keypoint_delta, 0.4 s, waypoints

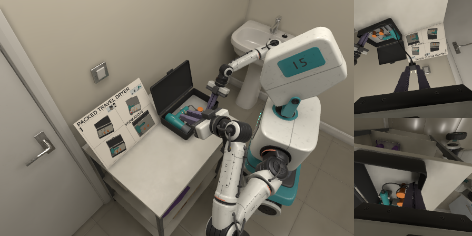R 217 1060 928, -31 87 -38, 78 0 -62, 3. L 51 676 560, -54 52 66, -78 0 -63, 23. Base. Camera 1106, 2 78 63, 100 -2 0

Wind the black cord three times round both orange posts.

R475494468502501497495501503 L448553461516504510481504482 B500500500
